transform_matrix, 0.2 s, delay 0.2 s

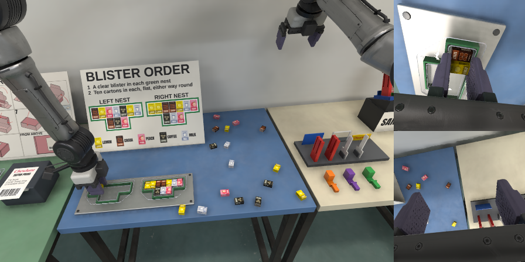R 269 -135 324, 37 0 -93, 0 -100 0, 94. L -12 516 33, 0 -1 -100, 100 0 0, 25. Base. Camera -456 207 576, 78 0 -63, -6 -100 -6
right matrix: 0.927 0.001 0.374 0.269 0.002 -1.000 -0.002 -0.135 0.374 0.002 -0.927 0.324; gripper: 0.094
left matrix: -0.001 1.000 0.003 -0.012 1.000 0.001 -0.008 0.516 -0.008 0.003 -1.000 0.033; gripper: 0.025
base: 0.000 0.000 0.000

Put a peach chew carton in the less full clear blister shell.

left matrix: -0.019 1.000 0.003 -0.012 1.000 0.019 -0.007 0.514 -0.007 0.003 -1.000 0.036; gripper: 0.040
